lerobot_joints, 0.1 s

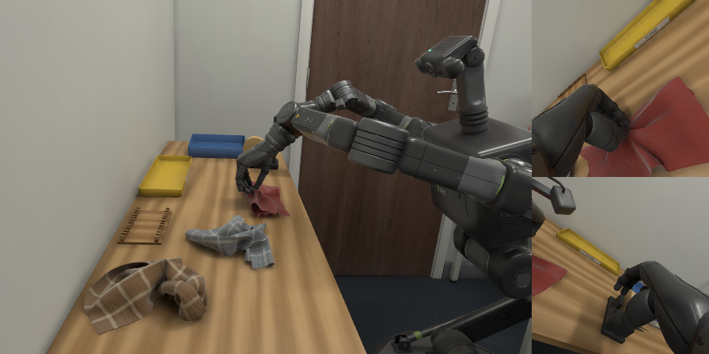R joints 132 84 -89 132 -122 69 -123, 527 -335 933, 42 -3 -91, 90 -7 42, 30, tips 15 24 124, 24 69 125, 6 70 125, -10 40 66, -21 39 59. L joints 123 -1 -98 70 72 -76 74, 643 -100 836, 0 0 -100, -100 2 0, 0, tips 15 -34 122, 21 -44 124, 4 -42 123, -12 -55 120, -27 -75 109. Torso joints 99. Base. Camera 710 984 1231, -9 -94 -32, -100 8 6
{"right_j1.pos": 131.6, "right_j2.pos": 83.6, "right_j3.pos": -89.4, "right_j4.pos": 131.5, "right_j5.pos": -122.1, "right_j6.pos": 68.7, "right_j7.pos": -122.7, "right_grip.pos": 32, "right_thumb_x.pos": 14.9, "right_thumb_y.pos": 24.1, "right_thumb_z.pos": 124.1, "right_index_x.pos": 23.8, "right_index_y.pos": 69.3, "right_index_z.pos": 125.1, "right_middle_x.pos": 6.2, "right_middle_y.pos": 69.6, "right_middle_z.pos": 125.0, "right_ring_x.pos": -9.9, "right_ring_y.pos": 40.0, "right_ring_z.pos": 65.9, "right_little_x.pos": -21.1, "right_little_y.pos": 39.1, "right_little_z.pos": 59.3, "left_j1.pos": 123.0, "left_j2.pos": -1.3, "left_j3.pos": -97.6, "left_j4.pos": 69.7, "left_j5.pos": 71.8, "left_j6.pos": -75.5, "left_j7.pos": 73.7, "left_grip.pos": 0, "left_thumb_x.pos": 14.8, "left_thumb_y.pos": -34.0, "left_thumb_z.pos": 121.9, "left_index_x.pos": 21.1, "left_index_y.pos": -44.3, "left_index_z.pos": 123.5, "left_middle_x.pos": 3.7, "left_middle_y.pos": -42.2, "left_middle_z.pos": 122.8, "left_ring_x.pos": -12.3, "left_ring_y.pos": -54.7, "left_ring_z.pos": 120.1, "left_little_x.pos": -27.4, "left_little_y.pos": -75.2, "left_little_z.pos": 109.1, "t1.pos": 99.4, "forward.pos": 0.0, "left.pos": 0.0, "turn_left.pos": 0.0}

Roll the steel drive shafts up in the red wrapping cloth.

{"right_j1.pos": 131.5, "right_j2.pos": 83.6, "right_j3.pos": -89.4, "right_j4.pos": 131.5, "right_j5.pos": -122.1, "right_j6.pos": 68.7, "right_j7.pos": -122.7, "right_grip.pos": 31, "right_thumb_x.pos": 14.6, "right_thumb_y.pos": 23.4, "right_thumb_z.pos": 124.3, "right_index_x.pos": 23.6, "right_index_y.pos": 69.8, "right_index_z.pos": 125.2, "right_middle_x.pos": 6.2, "right_middle_y.pos": 69.6, "right_middle_z.pos": 125.1, "right_ring_x.pos": -10.0, "right_ring_y.pos": 40.2, "right_ring_z.pos": 65.5, "right_little_x.pos": -20.8, "right_little_y.pos": 39.1, "right_little_z.pos": 59.3, "left_j1.pos": 123.3, "left_j2.pos": -1.3, "left_j3.pos": -97.3, "left_j4.pos": 69.5, "left_j5.pos": 72.0, "left_j6.pos": -75.8, "left_j7.pos": 73.4, "left_grip.pos": 0, "left_thumb_x.pos": 18.8, "left_thumb_y.pos": -59.0, "left_thumb_z.pos": 110.9, "left_index_x.pos": 18.5, "left_index_y.pos": -29.2, "left_index_z.pos": 115.7, "left_middle_x.pos": 5.1, "left_middle_y.pos": -37.7, "left_middle_z.pos": 119.9, "left_ring_x.pos": -12.1, "left_ring_y.pos": -54.0, "left_ring_z.pos": 119.8, "left_little_x.pos": -27.4, "left_little_y.pos": -73.8, "left_little_z.pos": 109.1, "t1.pos": 99.4, "forward.pos": 0.0, "left.pos": 0.2, "turn_left.pos": 0.0}
